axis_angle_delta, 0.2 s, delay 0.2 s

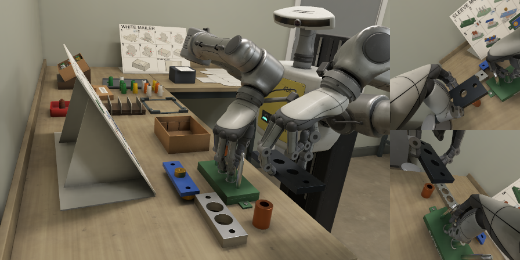R 503 323 58, -1 -4 -100, 90 44 -2, 8, tips 16 38 134, 26 64 135, 6 60 135, -11 47 60. L 497 484 139, 2 0 -100, -100 6 -2, 49, tips 13 -17 134, 26 -82 135, 9 -82 135, -11 -47 60. Base. Camera 882 892 388, -41 -84 -35, -91 41 8

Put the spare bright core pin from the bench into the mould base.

right position: 0.1 0.0 -0.3; gripper: 0.0; thumb: -0.5 1.6 -0.6; index: -0.2 -1.0 -0.3; middle: 0.0 -0.5 -0.2; ring: 0.0 0.0 0.0
left position: 0.0 0.0 0.2; gripper: 3.4; thumb: 0.0 -4.7 -1.6; index: -0.3 2.3 -0.5; middle: -0.2 2.4 -0.9; ring: 0.0 0.0 0.0
base: 0.0 0.0 0.0
